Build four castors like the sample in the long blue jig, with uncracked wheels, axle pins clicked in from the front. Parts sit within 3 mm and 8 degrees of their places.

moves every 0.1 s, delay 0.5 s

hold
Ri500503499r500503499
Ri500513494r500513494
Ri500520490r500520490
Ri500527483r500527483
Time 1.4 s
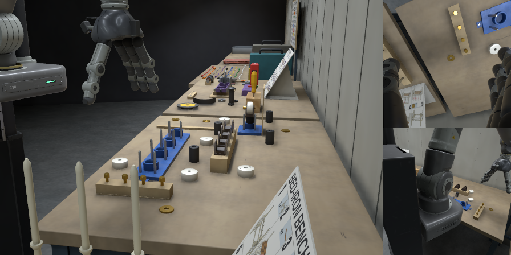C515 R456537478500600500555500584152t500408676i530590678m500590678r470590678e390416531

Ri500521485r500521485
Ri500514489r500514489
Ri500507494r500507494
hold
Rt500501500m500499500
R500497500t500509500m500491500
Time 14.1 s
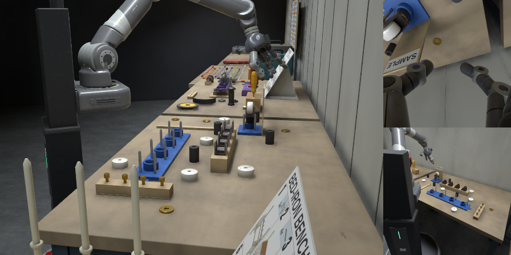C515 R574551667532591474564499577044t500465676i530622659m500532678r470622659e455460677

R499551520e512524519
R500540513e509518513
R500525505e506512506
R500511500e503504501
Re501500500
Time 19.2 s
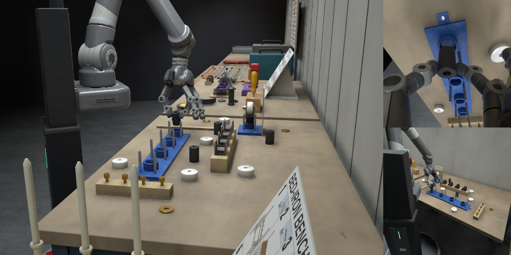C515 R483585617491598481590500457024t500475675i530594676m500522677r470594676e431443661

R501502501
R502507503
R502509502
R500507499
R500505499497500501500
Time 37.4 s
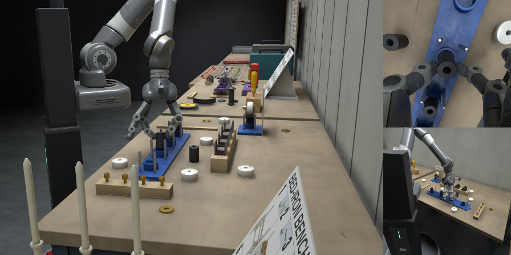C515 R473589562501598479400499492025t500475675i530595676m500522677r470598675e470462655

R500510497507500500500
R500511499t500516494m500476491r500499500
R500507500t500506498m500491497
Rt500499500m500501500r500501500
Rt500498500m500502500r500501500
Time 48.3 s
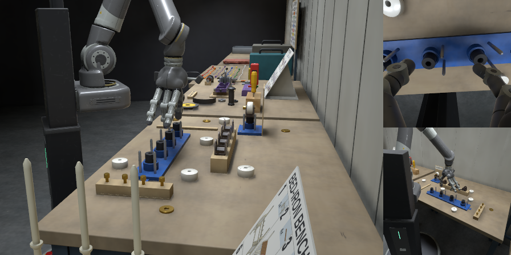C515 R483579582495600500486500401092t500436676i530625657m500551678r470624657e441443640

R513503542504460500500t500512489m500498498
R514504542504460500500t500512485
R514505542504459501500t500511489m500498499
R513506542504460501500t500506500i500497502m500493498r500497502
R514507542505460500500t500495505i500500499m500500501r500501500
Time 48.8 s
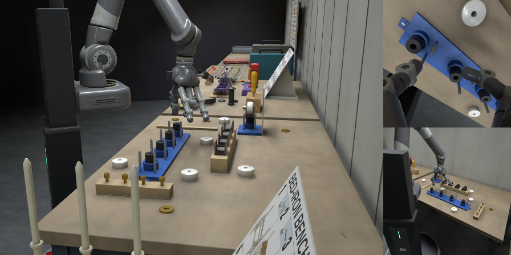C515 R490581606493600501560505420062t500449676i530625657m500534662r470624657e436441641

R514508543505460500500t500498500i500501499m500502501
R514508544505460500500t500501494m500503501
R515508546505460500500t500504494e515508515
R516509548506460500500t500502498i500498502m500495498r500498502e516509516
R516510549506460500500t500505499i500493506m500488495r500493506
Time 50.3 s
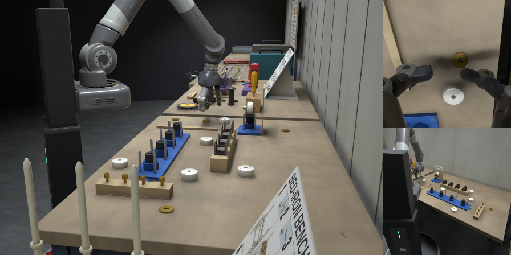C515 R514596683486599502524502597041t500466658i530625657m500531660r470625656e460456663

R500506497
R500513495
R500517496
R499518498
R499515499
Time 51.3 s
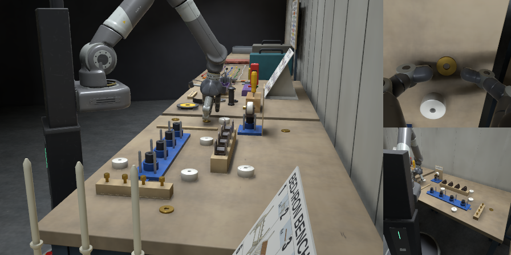C515 R515607685486599503518500598042t500466658i530625657m500531660r470625656e466462664

Rt500502500m500495500
Rt500499499i500499501m500498499r500499501
Rt500500499i500495504m500496498r500495504
Ri500493506r500493506
R500500500t500503499i500492506m500495499r500492506
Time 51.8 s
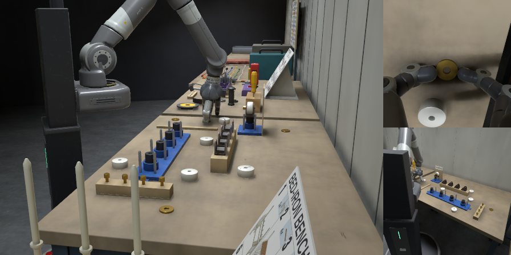C515 R515609685486599503518500598029t500473658i530625657m500525660r470625656e467462664

R500495500i500493505m500496499r500493505
R499489498i500493505r500493505
R495483490t500504498m500495498
R490478479t500505498i500495504m500494498r500495504
R484477465i500494504m500493498r500494504
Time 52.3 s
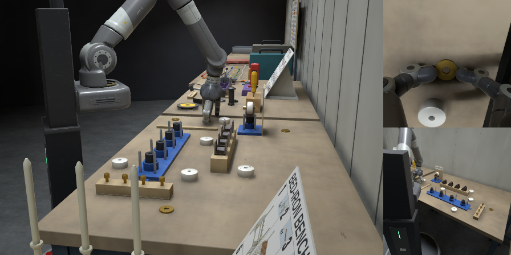C515 R515609685486599503518500598028t500472658i530618662m500523659r470619662e467462665

R478477454t500506498i500492505m500492497r500492505
R475479449i500493504m500491496r500492505
R475481447t500507497i500493504m500490495r500492504
R474483446i500493504m500489495r500493504
R474485446i500493503r500494503
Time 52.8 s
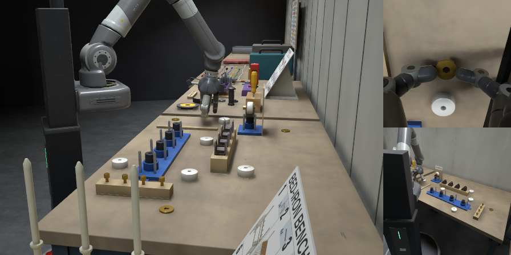C515 R511600676487599503518500598027t500473658i530610668m500523660r470610668e459455658

R474487446
R474489446i500497501r500497501
R475493447
R477497451
R484503465
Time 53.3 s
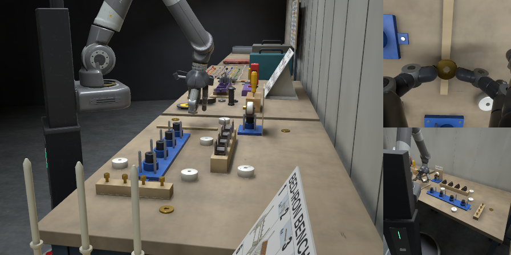C515 R497589647487599504518499598027t500473658i530598675m500523660r470599675e444444643

R491506480
R497505491
R499502497t500505498i500499501m500492497r500499501
Rt500503499i500501500m500495498r500501500
Ri500503499r500503499
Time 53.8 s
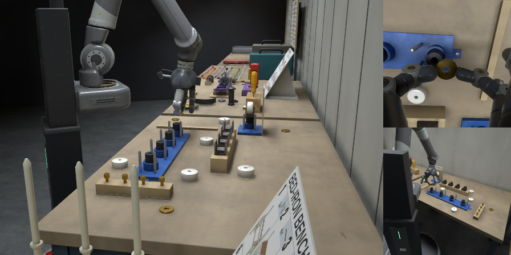C515 R485587621487599504518499598027t500473658i530596676m500523660r470595676e435441634

Ri500505498r500505498
R500505500i500505498r500505497
R500510500
R501511500
R500509500i500501499m500496498
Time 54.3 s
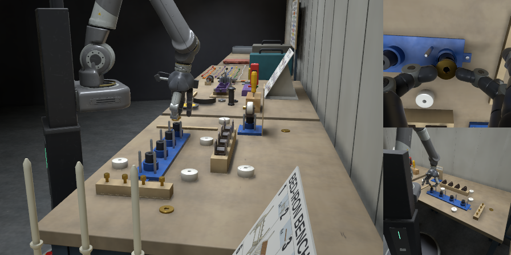C515 R484588619486599503518500598027t500473658i530597676m500523660r470596676e436441634

R500505500t500501500i500499500m500499500
R500502500t500499500m500501500r500499501
R500501500t500497500m500502500
Rt500496500m500504500
Rt500495500i500507496m500507500r500506497
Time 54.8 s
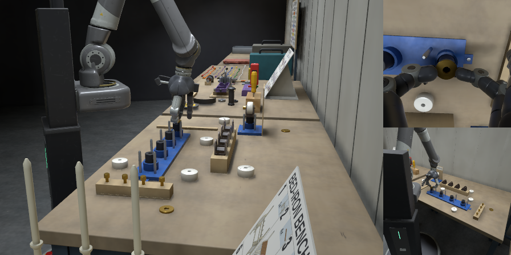C515 R484592619486599503518500598027t500473658i530601673m500523660r470601673e440442634

Ri500514491r500515491
Ri500516490r500516489
Ri500514490m500501500r500514490
R500498500i500511492r500510492
R500490501i500507494r500507494
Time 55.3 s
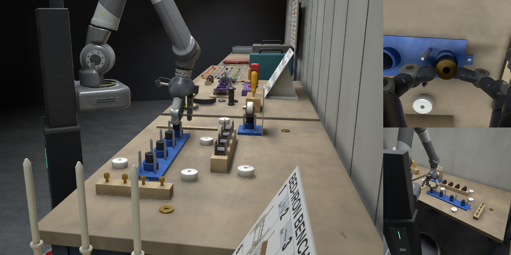C515 R484593619486599503518500598034t500470658i530602673m500527660r470602673e441443634

R500482505t500499500i500504496m500501500r500504496
R499482522499496500500i500502498
R498486541499492501500r500502499
R497493554499488502500
R497498559499486503500
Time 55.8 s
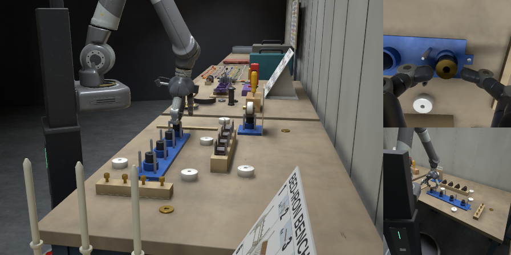C515 R484591619486599503518500598040t500467658i530622659m500530660r470622659e439442634

R497502559500484503500
R497505559500483503500
R497507559500483504500e516507525
R497509559501483504500
R498512559501484504500
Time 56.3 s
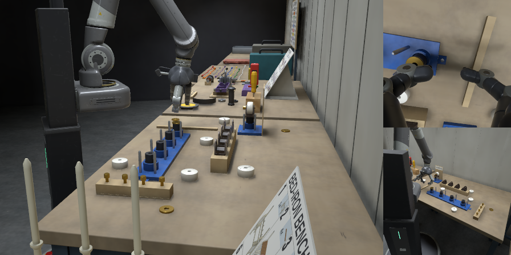C515 R482585641484599498501502600041t500467658i530625657m500531661r470625657e432440639

R498514557501486504500
R498517553501488503500
R498519547501490502500
R499518531502494501500
R500514516502498501500
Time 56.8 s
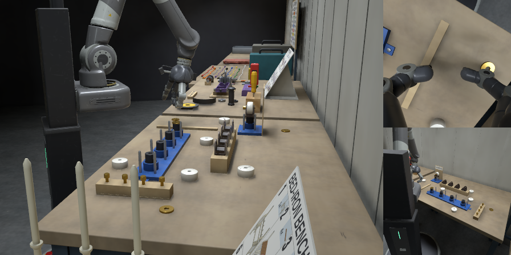C515 R480589673479597491469502595041t500467658i530625657m500531661r470625657e440444653

R500507505
R500502501501500500500
hold
R501500500
R501501500
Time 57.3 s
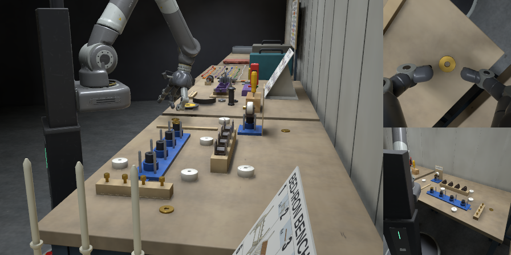C515 R479598694477596488455501589041t500467658i530625657m500531661r470625657e450452665

R501507498
R501513497
R501517498
R501518499
R500515499
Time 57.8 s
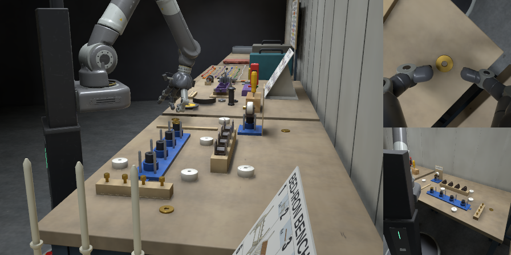C515 R479599695477597488455500589041t500467658i530625657m500531661r470625657e451452666

R500510500t500505500m500495500
R500505500t500506500
R500502500m500494500
Rt500504500m500495500
R500501499m500495500
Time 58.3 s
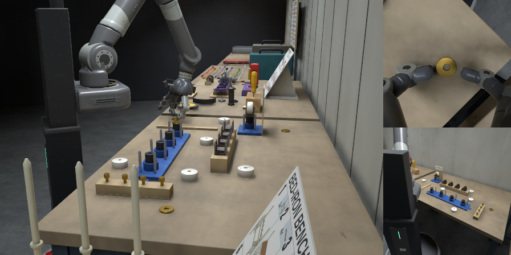C515 R479607694476596488455500589041t500467658i530625657m500531661r470625657e456457669

Rt500502500m500495500
Rt500499499m500498499
Rt500501499i500496503m500495498r500498502
Ri500493506r500495504
R500500500t500503499i500493506m500495499r500494505
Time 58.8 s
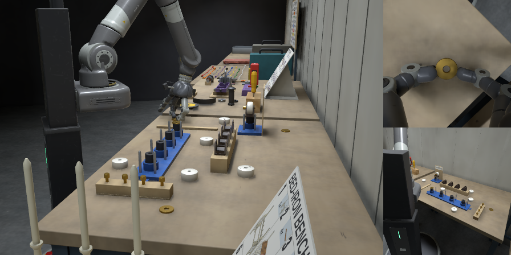C515 R480609694477597489455500589028t500473658i530625657m500524660r470625657e457457669

R500495500i500494505r500495504
R501490498i500493505r500493506
R505484490500503499500t500504498i500493505m500494497r500492506
R512480479500507498500t500504499i500492505m500495498r500493505
R519479465499514497500i500492505
R524480453499520496500i500493504r500495503
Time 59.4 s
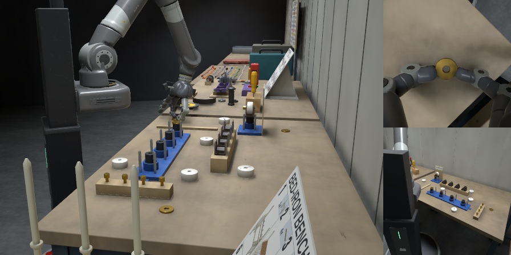C515 R480609694477597489455500589027t500472658i530618662m500523660r470621660e456457669

R526482448499525496500i500495503r500495503
R524484445500528496500r500495503
R521485443500531496500t500504498i500497502m500494497r500494503e490491478
R516486442500533496500i500495503m500493497r500494503
R510487442500536497500t500505497i500494503m500492496r500493504
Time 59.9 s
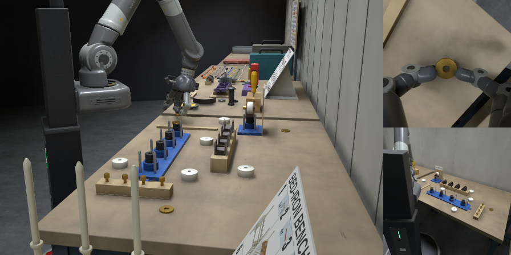C515 R486599682479597492470502595027t500473658i530607670m500522660r470611668e451450658

R505488440501538498500t500506497i500495502m500491496r500493504
R499488439502538499500i500496502m500490495r500494503
R492488440502537500500t500507497m500489495
R485488442503536501500i500498501r500498501
R479490443503534502500
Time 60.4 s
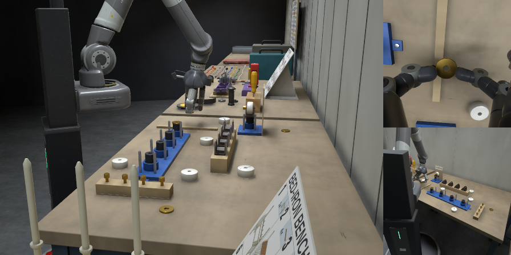C515 R498591652485599503527501596027t500473658i530601674m500522660r470602672e446445645

R475493444503531502500r500499500
R473497446503528503500
R472505449503524503500
R474511455502519503500
R481513469501512502500t500506497m500491496
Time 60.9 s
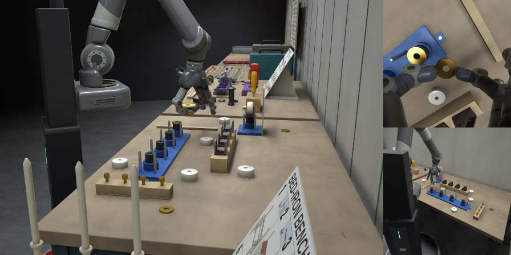C515 R494584619493598517584497554026t500473658i530595676m500522660r470596676e439442633

R489511482501506501500m500490495
R495506493500502501500t500507497m500489495
R499502498t500505498i500499500m500492497
Rt500503499i500501499m500495498r500501500
Ri500504498r500504498
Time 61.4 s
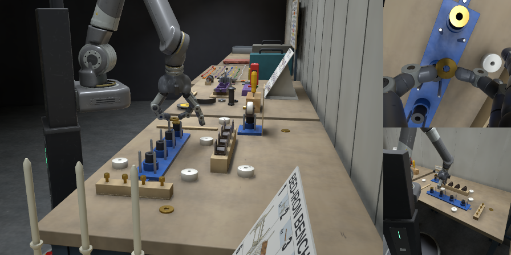C515 R480586592498597525599499511026t500473658i530595676m500522660r470595676e442444624

Rt500503498i500506497r500505498
Ri500506498r500505498
R500503500
R500508499i500502499r500502499
R500511499
